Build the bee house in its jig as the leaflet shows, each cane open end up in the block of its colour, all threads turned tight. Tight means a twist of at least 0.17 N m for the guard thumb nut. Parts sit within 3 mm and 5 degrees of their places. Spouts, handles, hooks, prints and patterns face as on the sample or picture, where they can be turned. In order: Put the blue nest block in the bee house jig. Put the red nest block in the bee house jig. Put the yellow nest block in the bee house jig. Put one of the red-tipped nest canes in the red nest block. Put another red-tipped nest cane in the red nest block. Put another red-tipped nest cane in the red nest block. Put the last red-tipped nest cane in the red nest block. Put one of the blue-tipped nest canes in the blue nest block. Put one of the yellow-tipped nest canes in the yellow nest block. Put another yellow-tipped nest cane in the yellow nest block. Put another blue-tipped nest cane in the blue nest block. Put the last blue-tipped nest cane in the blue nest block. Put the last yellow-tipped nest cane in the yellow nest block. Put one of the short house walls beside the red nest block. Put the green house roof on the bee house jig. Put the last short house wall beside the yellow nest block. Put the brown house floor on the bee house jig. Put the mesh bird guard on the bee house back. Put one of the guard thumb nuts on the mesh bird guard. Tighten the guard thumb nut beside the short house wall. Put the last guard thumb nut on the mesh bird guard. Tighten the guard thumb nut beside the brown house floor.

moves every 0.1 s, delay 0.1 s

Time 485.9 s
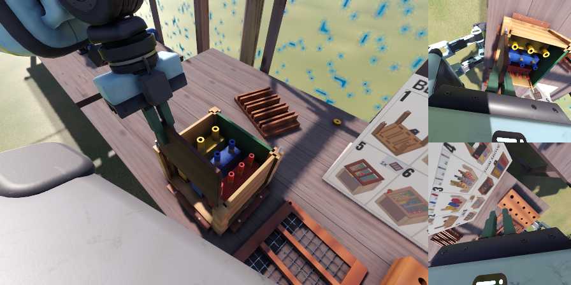C552 R618547254500600500503500400014e627515181 L478567300517597481572501570008e395532318 E529552

L500531500
L500534500
L500534500
L500534500
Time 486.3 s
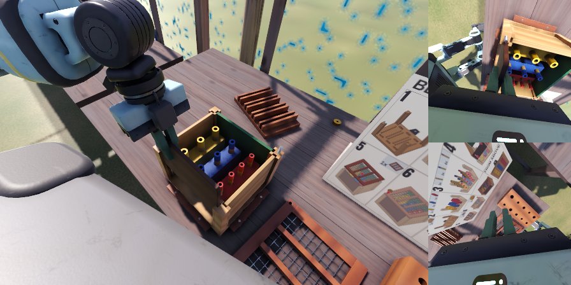C552 R618547254500600500503500400014e627515181 L478580300518597481572501570008e393538317 E529552

L500532501e496509498
L500525501
L500517500
L500511500
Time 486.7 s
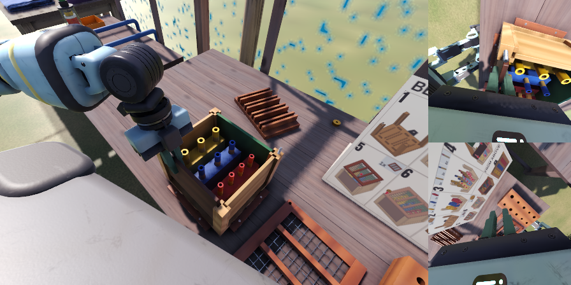C552 R618548255500600501503501400014e627515181 L478595300518597481572501570008e392544317 E529551

L500506500
L500503500
hold
hold
L500500500500500500511
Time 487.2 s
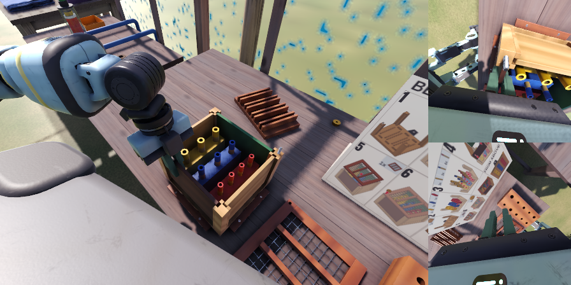C552 R618548255500600500503500400014e627515181 L478596300518597481572501570008e392544317 E529552

hold
hold
hold
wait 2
L500493500
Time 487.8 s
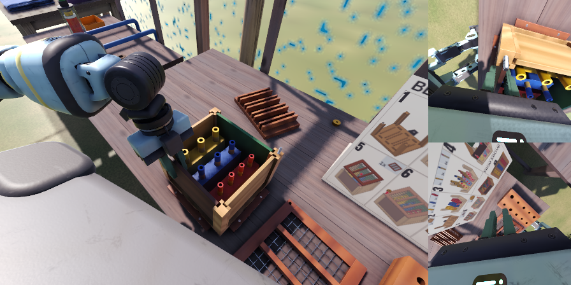C552 R618548255500600500503500400014e627515181 L478596300518597481572501570019e392544317 E529552

L500480500
L501466499
L504456498
L514462491500500501500e519480511
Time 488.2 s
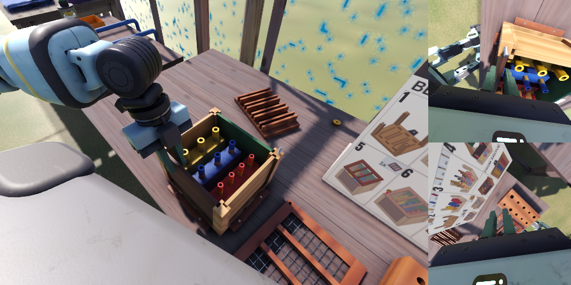C552 R618548255500600500503500400014e627515181 L479586300518597481572500570019e394540318 E529552

L529481481501501502500
L540496474503501503500
L543502472504502504500
L543504472504502504500e570487516
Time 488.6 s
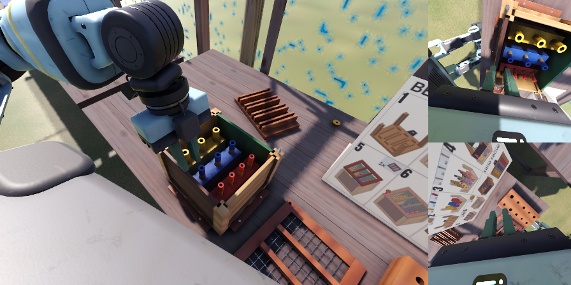C552 R618548255500600500503500400014e627515181 L489579293515597483572501569019e409536325 E529551

L543506472504502503500
L542509473504502503500
L541513473504502503500
L539520474504501503500
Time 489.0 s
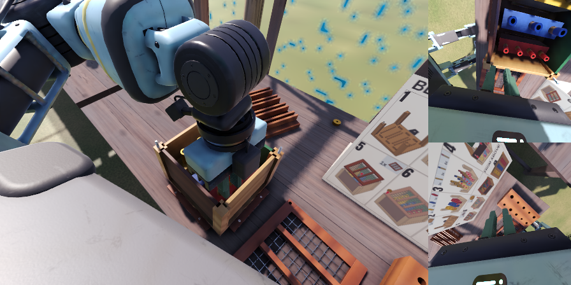C552 R618547254500600500503500400014e627515181 L508580281509599489574501567019e439530329 E529552

L537524475503501502500e558504488
L536528477503502502500
L534531478503502502500
L531532480503501502500
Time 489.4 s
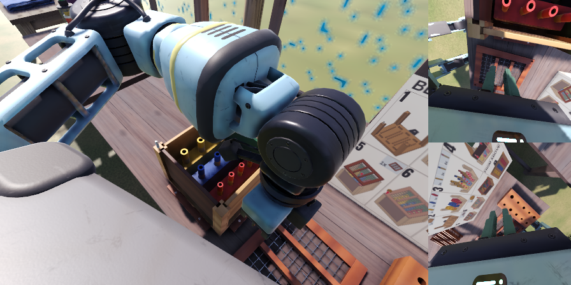C552 R618547254500600500503500400014e627515181 L526592269503600495576501565019e470534323 E529552

L529531481503501502500
L524527484503501501500
L517524489
L510520494
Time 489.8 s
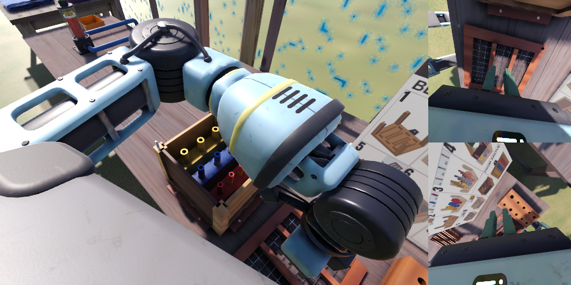C552 R618547254500600500503500400014e627515181 L537605261500600499577501564019e484541316 E529552

L503515498500500500500e505505497
L500509500
L500504500
hold
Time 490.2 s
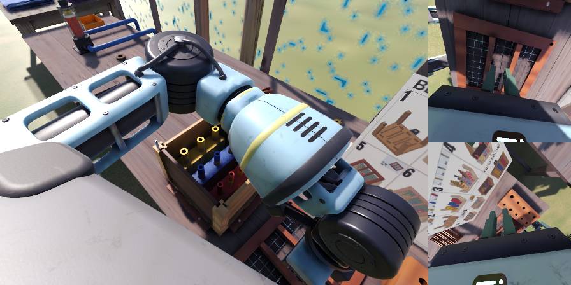C552 R617547254500600500503500400014e627515181 L539610260500600499577501564019e486541314 E529552

hold
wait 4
L500500500500500500540
L500500500500500500540
L500500500500500500540
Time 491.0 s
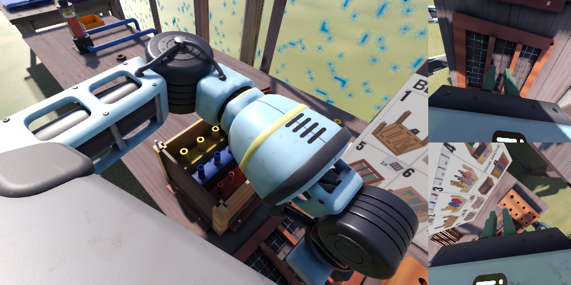C552 R617547254500600500503500400014e627515181 L539610260500600499577501564024e486542314 E529552

L500500500500500500540
L500500500500500500532
hold
hold
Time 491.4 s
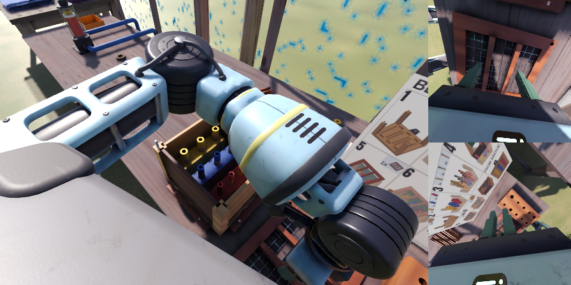C552 R617547254500600500503500400014e627515181 L539610260500600499577501564085e486542314 E529552

hold
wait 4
L500505500
L500513500
L500518500
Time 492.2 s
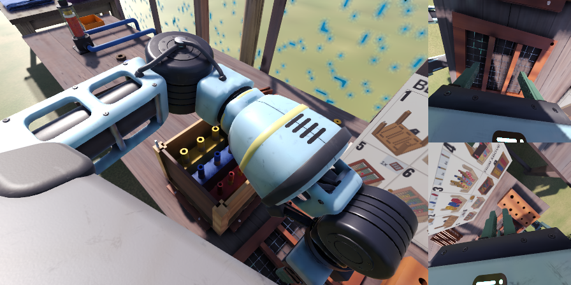C552 R617547254500600500503500400014e627515181 L539611260500600499577501564085e486542314 E529552

L500519501500501500500
L500515500
L500507500
hold
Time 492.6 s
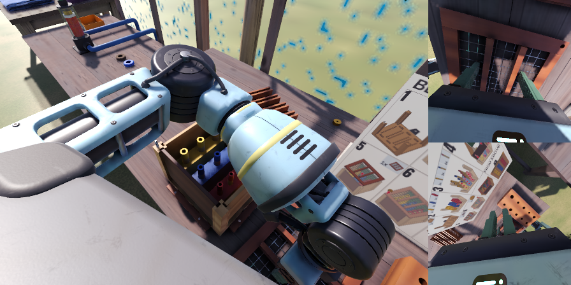C552 R617547254500600500503500400014e627515181 L539618260500600498577501563085e486547314 E529552

hold
L500500500500500500476
hold
hold
